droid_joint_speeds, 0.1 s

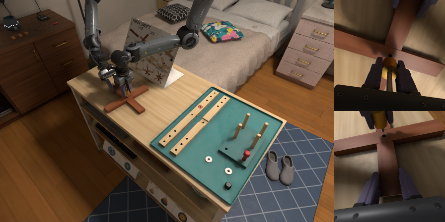R joints 43 37 -94 72 -20 16 -148, 428 -91 21, 10 74 -67, 99 -13 0, 39. L joints 11 -7 -32 76 27 -89 96, 444 25 64, 0 1 -100, -100 -1 0, 29. Torso joints 590. Base. Camera 948 739 825, -52 -44 -74, -64 76 0

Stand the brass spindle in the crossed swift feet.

[0.00, -0.01, 0.00, 0.00, 0.00, 0.00, 0.00, 0.69, 0.01, -0.03, 0.05, -0.09, -0.02, 0.08, -0.02, 1.00, 0.000, 0.000, 0.000, 0.00]
